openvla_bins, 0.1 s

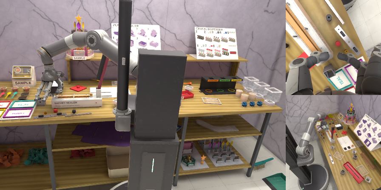R -578 -1 1475, 7 94 33, -38 33 -86, 23, tips 0 -24 158, 30 123 159, 0 22 161, -30 124 157. Base. Camera 739, 7 -91 -40

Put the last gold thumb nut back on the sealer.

122 131 121 126 99 120 38 128 128 128 128 128 128 128 128 128 128 128 128 128 128 128
